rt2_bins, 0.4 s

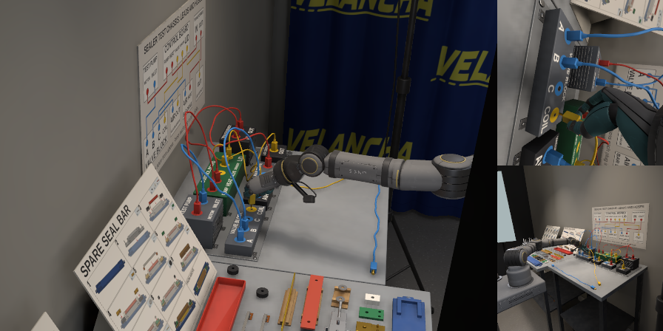R 718 80 79, 35 -61 -71, 86 50 -1, 3, tips 15 29 105, 14 52 105, 6 38 52. Base. Camera 453 1684 969, 15 -88 -44, -98 -19 3

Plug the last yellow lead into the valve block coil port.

0 128 127 123 115 133 128 255 128 128 128 128 128 128 128 128 128 128 128 128
